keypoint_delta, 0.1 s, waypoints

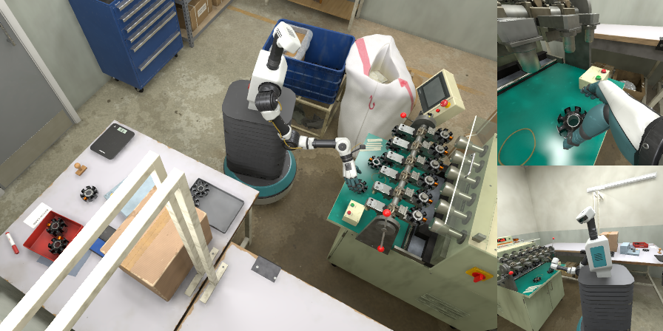R 612 1693 951, 58 79 -20, -23 -7 -97, 96, tips 15 -12 123, 21 106 124, 4 106 125, -12 107 121, -28 104 103. Base. Camera 2469, 0 85 53, 100 0 0

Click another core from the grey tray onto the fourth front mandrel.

R510525500499500496501500504t500500500i500500500m500500500r500500500l500500500 B500500500
